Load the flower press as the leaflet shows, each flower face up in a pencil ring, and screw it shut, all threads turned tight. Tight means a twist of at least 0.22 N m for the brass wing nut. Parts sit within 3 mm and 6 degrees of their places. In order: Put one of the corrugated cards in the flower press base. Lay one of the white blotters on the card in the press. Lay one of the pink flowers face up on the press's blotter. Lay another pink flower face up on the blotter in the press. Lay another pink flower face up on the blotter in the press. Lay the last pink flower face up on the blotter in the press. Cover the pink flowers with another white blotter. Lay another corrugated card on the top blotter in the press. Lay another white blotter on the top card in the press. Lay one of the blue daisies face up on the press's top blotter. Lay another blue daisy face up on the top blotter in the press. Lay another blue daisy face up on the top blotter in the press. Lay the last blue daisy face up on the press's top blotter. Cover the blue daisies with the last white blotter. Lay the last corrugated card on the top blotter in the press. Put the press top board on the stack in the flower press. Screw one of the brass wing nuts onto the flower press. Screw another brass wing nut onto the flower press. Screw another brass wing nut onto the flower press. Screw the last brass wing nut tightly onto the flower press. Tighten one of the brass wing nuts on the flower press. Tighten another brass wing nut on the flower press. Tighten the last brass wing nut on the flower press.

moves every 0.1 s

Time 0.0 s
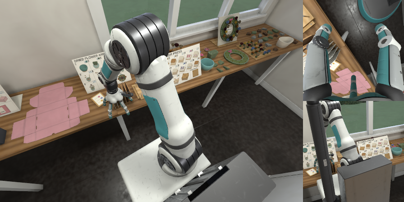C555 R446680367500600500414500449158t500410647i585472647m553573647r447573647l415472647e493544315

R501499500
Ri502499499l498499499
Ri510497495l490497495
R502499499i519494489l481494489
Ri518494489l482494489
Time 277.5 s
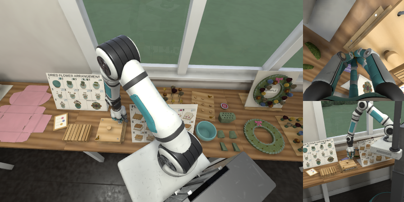C555 R444718362500600500403500524007t500491647i515496646m509513646r495509648l490498647e476563330

R502505500500504500500t500511494i490504494m493489493r508487491l514503491
R502504499500520500500i489504494
R502501498500537500500l514503491
R502499498500545500500t500511493i489505493m491488492r508486490l515503491
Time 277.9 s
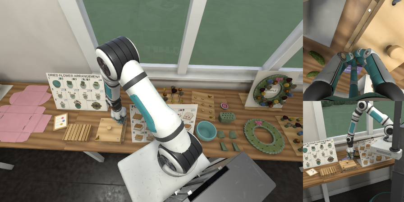C555 R444719362500600500414500551007t500492647i514495646m510513646r495509647l491498647e475564331

R502499497500546500500t500513492i487506492m490487490r510484488l516504489
R502500497500546501500t500514491i485507491m489485489r511483487l518504488
R501500497500546501500i485507490r511482486l519505487
R501499498500547500500
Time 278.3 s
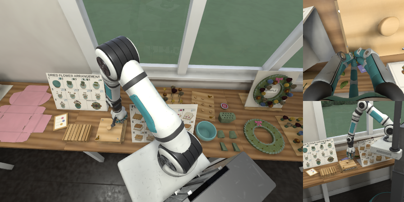C555 R445719361500600500458499591007t500492647i514495646m510513646r496509647l491499647e475564330

R501499498500547500500
R500499498500546500500
R500499498499546501500r511482487
R499499498500547501500i485507491
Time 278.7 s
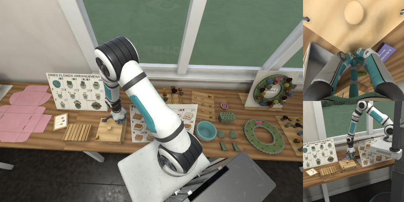C555 R444719360500600500534500594007t500492647i514495646m510513646r496509647l491499646e475564330

R499499498500547500500
R499500499500546500500
R499500499500546501500m489485489
R499500500500546501500
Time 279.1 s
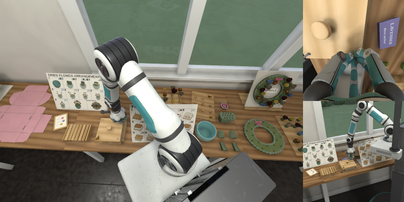C555 R443719359500600500587500550007t500492647i514495646m510513646r496509647l491499646e474564329

R499500500500547500500
R499500501500547500500
R499500501500546501500
R499500501500546501500
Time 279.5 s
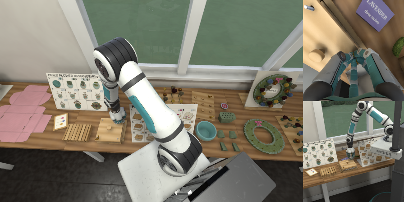C555 R442719360500600500600500491007t500492647i514495646m510513646r496509647l491499646e474564330

R500500502500544500500m488485489
R500500501500528500500
hold
Ri486508491
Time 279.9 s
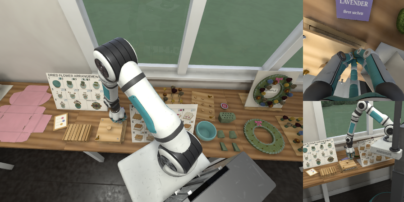C555 R442719360500600500583500444007t500492647i514495646m510513646r496509647l491499646e473565330

hold
Rt500511494i489506493m491489492r508486490l514503491
R501499500t500504498i496502498m497496498r503495497l505501497
Rt500499500i500499500m501500500r500501500l499500500
Ri501500500
Rt500499500i500499500m500500499r500500499
Ri500500499m500500499r500500499l500500499
R502497500500499500500t500497499i502499499m501502499r499502499l498499499
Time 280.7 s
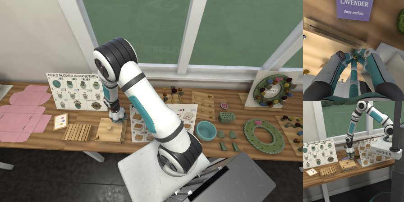C555 R442719360500600500583500444011t500490647i516495647m511515646r494511648l489498647e474564330

R502487500500492500500t500490499i506497499m503506500r496505499l494497499
R501479500500483501500t500489499i507497500m504506500r495504499
R502483500500469501500i504499501m502503501
R502493500500457500500t500499501i500500501m500500501r498501500l498498501
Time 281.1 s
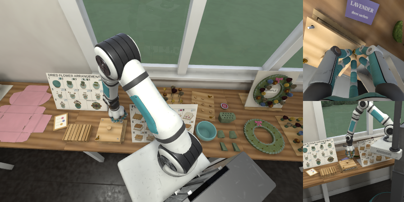C555 R442713360499600500595501468026t500480646i522493646m514520646r490515646l483496646e476560327

R502499500500452499500m499498500
R502500501500451500500t500503500i497501500m498498500r500499500l500499500
R502499501500451500500i497501500m498498500
R503499500500452500500i497501500m498498500
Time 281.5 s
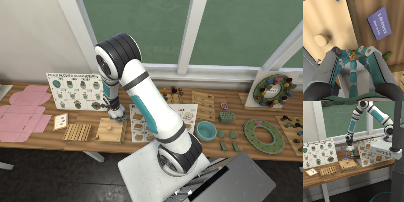C555 R443713361500600500592500539023t500482647i520493647m513518647r489515646l483494647e477560327

R502499500500452500500m498497500
R502499501500451500500i498501500
R503499501500451500500m499498500
R503499500500451500500
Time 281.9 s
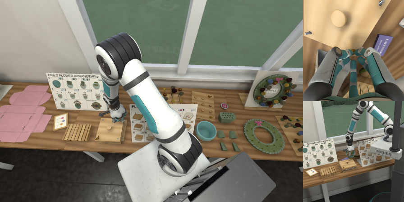C555 R443713361500600500550500586021t500482646i518494647m511516647r489514646l483494646e477560328

R502499500500451500500
R502499500500452500500
R502499501500452500500
R503499501500451500500
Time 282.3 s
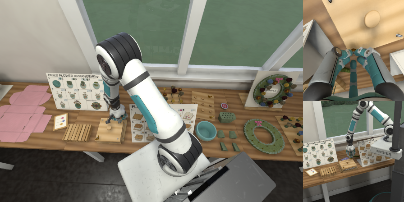C555 R443713361500600500471500596020t500482646i517495647m511515647r489514646l483494646e477560328

R503499500500451500500
R502500500500454500500
R502502500500464500500
R502506500500477500500
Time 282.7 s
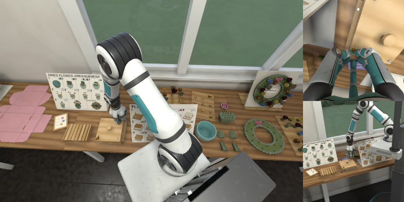C555 R444714361500600500419500558020t500482646i517495647m511515647r489514646l483494646e477560328

R501511500500489501500
R501513500500500501500
R502509499500522500500
R502503498500542500500
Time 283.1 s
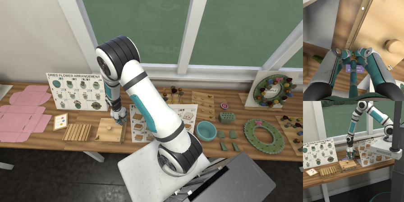C555 R444719361500600500421500561020t500482646i517495647m511515647r489514646l483494646e475564330

R502500497500551500500
R501499498500552500500
R500499498500551500500t500499501
R500499498500551500500
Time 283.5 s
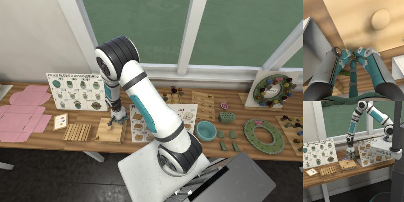C555 R444719361500600500485500599020t500482646i517495647m511515647r489514646l483494646e475564330

R500499498500551501500
R500500498500551501500
R500500499500551500500
R499499499500551500500
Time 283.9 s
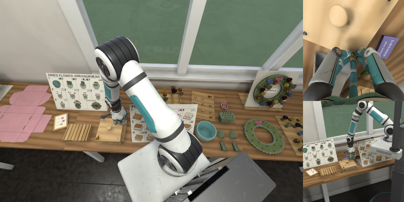C555 R444719360500600500558500581020t500482647i517495647m511515647r489514646l483494646e475564330

R499499499500551500500
R499499500500551500500
R499500500500551500500t500499500
R500500500500551501500
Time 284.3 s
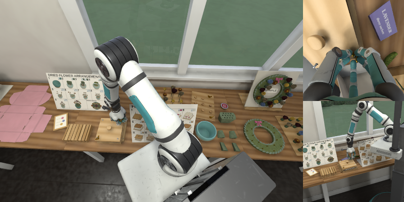C555 R443719360500600500598500519020t500482647i517495647m511515647r489514646l483494646e474564329

R500499501500552501500
R500499501500553500500
R500499501500543500500
R501499500500522500500
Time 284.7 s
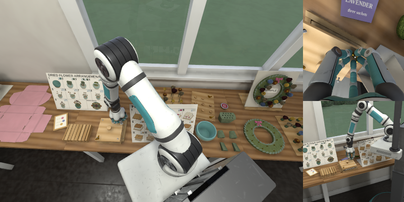C555 R442719360500600500589500454021t500481647i517495647m511515647r489514646l483494646e474564330

hold
hold
R502488500500492500500t500501500
R501479500500482499500
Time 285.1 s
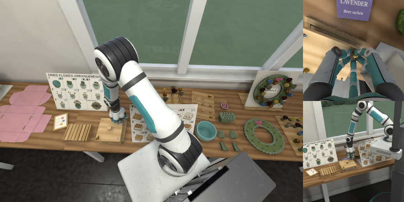C555 R443717360500600500585500448021t500481647i517495647m511515647r489514646l483494646e475563329

R502483500501468500500
R502494500500457500500
R502499501500452500500
R502500500500450500500
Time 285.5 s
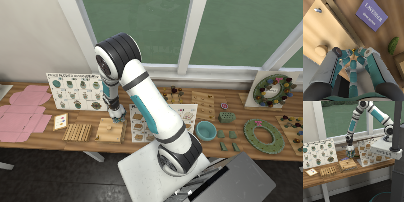C555 R443713361500600500600500503020t500482647i517495647m511515647r489514646l483494646e477560327

R502499500500450500500
R503499500500451500500
R503499501500451500500
R502499500500451500500
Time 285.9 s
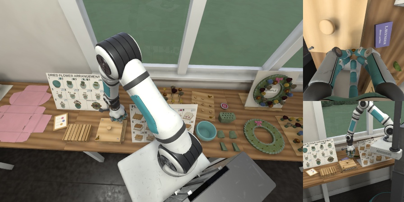C555 R443713361500600500571500570020t500482647i517495647m511515647r489514646l483494646e477560327

R502499500500450500500
R502499500500450500500
R502499500500451500500
R502499500500451500500
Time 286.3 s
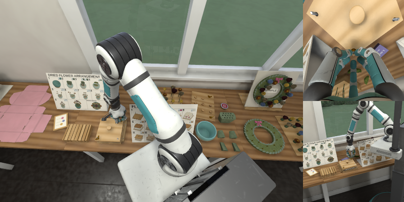C555 R443713361500600500505500600020t500482647i517495647m511515647r489514646l483494646e477560327

R503499501500451499500
R503499501500450499500
R502499500500450500500
R502499500500453500500
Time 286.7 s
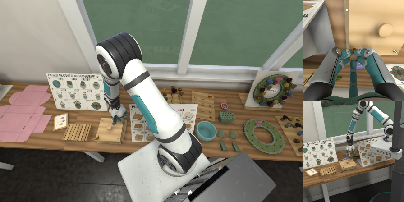C555 R444713361500600500436500577020t500482647i517495647m511515647r489514646l483494646e477560328

R502502500500463500500
R502506500500475500500
R501511500500488500500
R501513500500500500500
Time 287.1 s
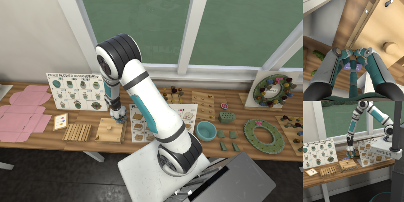C555 R444716361500600500411500546020t500482647i517495647m511515647r489514646l483494646e476562329

R502509499500521500500
R502503499500541501500
R502500498500550501500
R501499498500552500500
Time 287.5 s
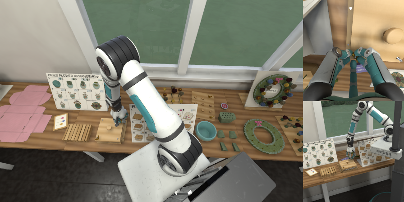C555 R445719361500600500436500577020t500482647i517495647m511515647r489514646l483494646e475563330

R501499498500552500500
R501500498501552500500m498500500
R500500498501552500500
R500499498500552501500
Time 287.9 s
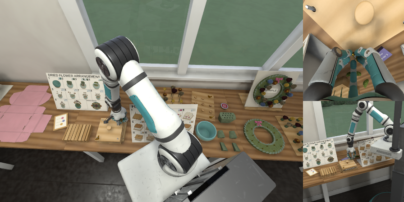C555 R444719360501600501518499598020t500482647i517495647m512515647r489514646l483494646e475563330

R500499499500552501500t500500499
R500499499500552500500m498500499
R500500499500552500500
R500500499500552501500
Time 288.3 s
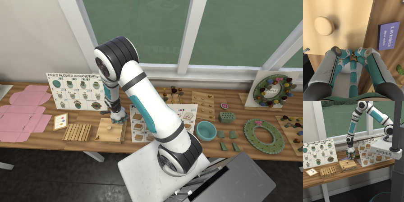C555 R444719360501600500582499557021t500481646i517495647m511514647r489514646l483494646e475563329

R500499500500552501500
R500499500500552500500t500502500m498500500
R500499500500551500500
R500499500500551500500
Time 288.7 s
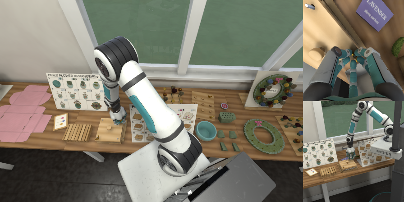C555 R443719360500600500599500484020t500481647i517495647m510514647r489514646l483494646e474564329

R500499501500546500500
R501499500500526500500t500502499
R502499500500508500500t500502499
hold
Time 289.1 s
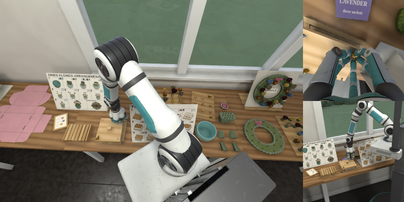C555 R443719360500600500583500444020t500482647i517495647m510514647r489514646l483494646e474564329

Rt500502499
Rm501500500
hold
R502491499501494500500
R502481499501485500500t500503499
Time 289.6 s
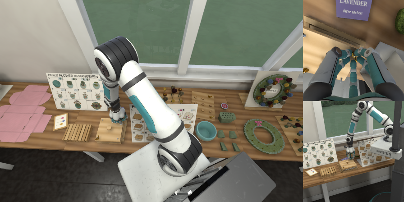C555 R443717360500600500585500447020t500482647i517495647m510514647r489514646l483494646e475563329

R501483500500471500500t500502499
R502493501500459500500t500499500
R502499501500452500500
R502499501500450500500
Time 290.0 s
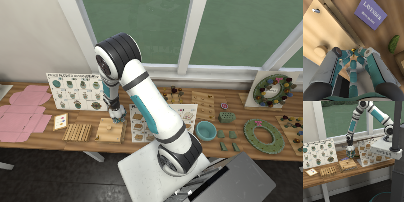C555 R443713360500600501600500500019t500483646i517495647m511514647r489514646l483494646e477560327

R502499500500451500500
R502499500500451500500
R502499500500450500500
R502499501500450500500
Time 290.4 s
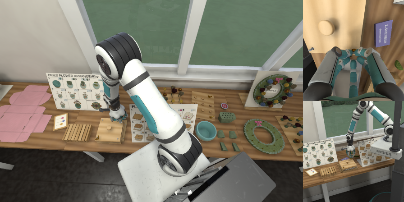C555 R443713360500600501573500568020t500482646i517495647m511514647r489514646l483494646e477560327

R502499501500451500500
R502499500500451499500
R502499500500451499500
R502499500500450500500
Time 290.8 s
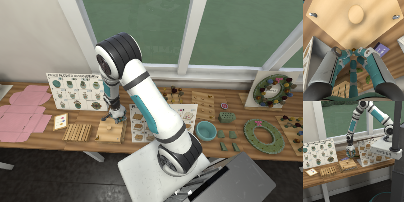C555 R444713361500600501508499600020t500482646i517495647m511514647r489514646l483494646e477560327

R502499501500450500500
R502499501500451500500
R502499501500451500500
R502499500500451500500
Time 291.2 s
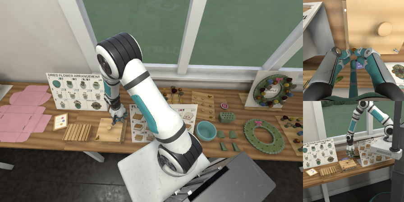C555 R444713361500600500439500579020t500482646i517495647m511514647r489514646l483494646e477560328

R502501500500461500500
R502505500500474500500
R501510500500486500500
R501514500500497500500
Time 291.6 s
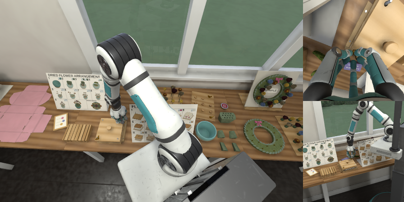C555 R444716361500600500411500546020t500482646i517495647m511514647r489514646l483494646e476562329

R501510499500517500500
R502503499500538500500
R502500498500549500500
R502499498501552501500
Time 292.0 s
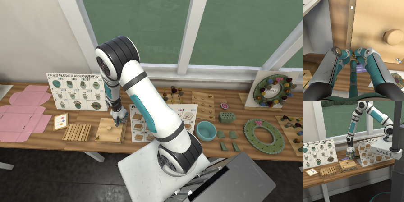C555 R444719361500600500441500581020t500482646i517495647m511515647r489514646l483494646e475564330

R501499498501552501500
R501499498500552500500t500500501
R501500498499552500500m498500500
R500500498500552501500
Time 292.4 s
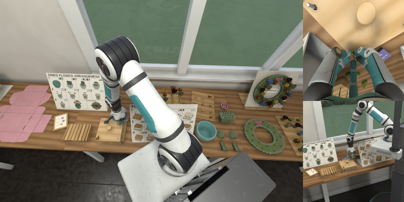C555 R444719360500600500505500600020t500482647i517495647m512514647r489514646l483494646e475563330

R500499498500552501500
R500499499500552500500m498500499
R500500499500552500500
R500500499500551501500t500501499
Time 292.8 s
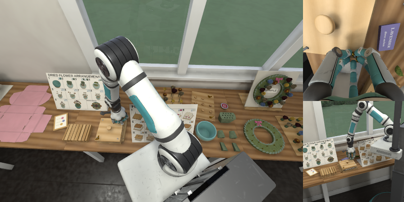C555 R444719360500600500580500560020t500481647i517495647m511514647r489514646l483494646e475564329

R500499500500551501500m498501499
R500499500500552500500
R499499500500552500500m498501500
R499499501500552500500t500502499
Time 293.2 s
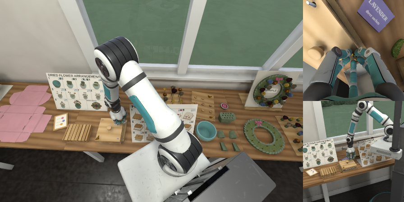C555 R443719360500600500600500497020t500481647i517495647m510515646r489514646l483494646e474564329

R500499501500548500500
R501499500500530500500
R502499500500511500500
Rt500502499
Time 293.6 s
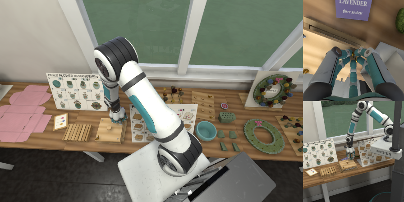C555 R443719360500600500583500444020t500481647i517495647m510515646r489514646l483494646e474564329

hold
R502497499500499500500m501499500
R502488499500492500500
R501480500501482501500
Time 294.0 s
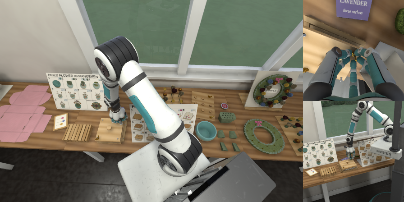C555 R443717360500600500585500448019t500482646i517495647m510515646r489514646l483494646e475562328

R501484501501469501500
R502494500500457500500t500499500
R502499500500451499500
R502500501500450499500t500499501
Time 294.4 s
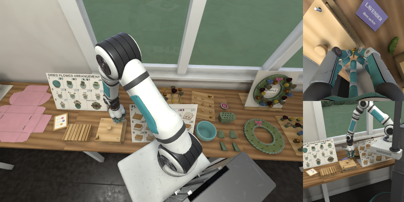C555 R443713360500600501600500504019t500482646i517495647m510514646r489514646l483494646e477560327

R502499500500450500500
R502499500500451500500
R502499500500451500500
R502499501500450500500
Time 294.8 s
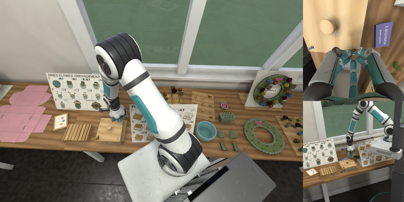C555 R443713360500600501577500563020t500482647i517495647m510514646r489514646l483494646e477560327

R502499501500450500500
R502499501500451500500
R502499500500451500500
R502499500500450500500
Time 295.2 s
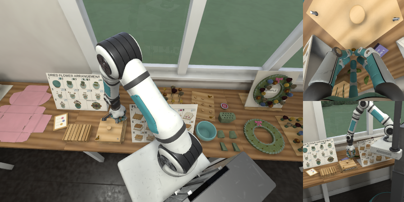C555 R444713361500600500504500600020t500482647i517495647m510514646r489514646l483494646e477560327

R503499500500450500500
R503499501500450500500
R502499501501450500500
R502500501501453500500
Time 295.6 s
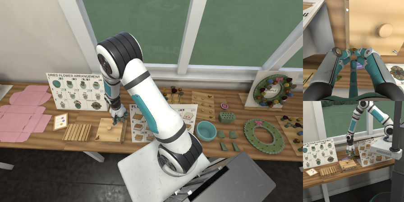C555 R444713361499600500442500582020t500482647i517495647m510514646r489514646l483494646e478560328

R502502500500464499500
R501506500500477499500
R501511499500489500500
R501513499500500501500
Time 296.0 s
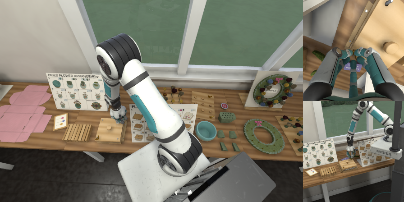C555 R444715361500600500412500547020t500482647i517495647m510514646r489514646l483494646e476562329

R502509499500521501500
R502502499500541500500
R502499498500550500500
R501499498500552500500
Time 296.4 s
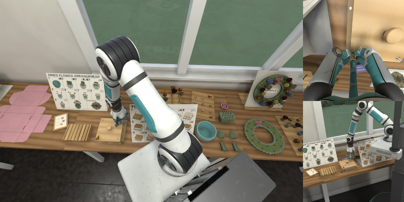C555 R445719361500600500444500583020t500482647i517495647m511514647r489514646l483494646e475563330

R501500498500552501500m499500500
R501500498500552501500t500500499
R501499498500552500500
R500499499500552500500m498501500
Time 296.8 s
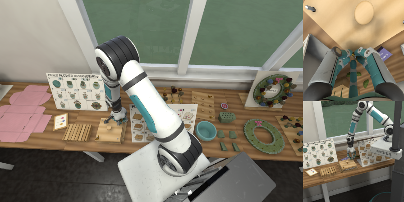C555 R444719360500600500509500600021t500482647i517495647m512514647r489514646l483494646e475563330

R500499499500552501500
R500499499500552501500
R500499499500552500500t500502500m498501500
R499499499500551500500
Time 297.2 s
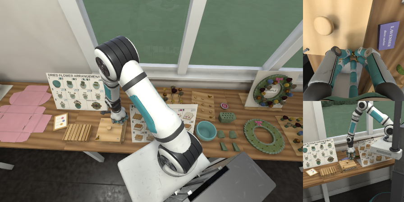C555 R444719360500600500582500557021t500481647i517495647m511515647r489514646l483494646e475563329

R499499500500551501500m497500499
R500500500500552501500t500502499
R501500500500552500500t500502499
R500499501500552500500
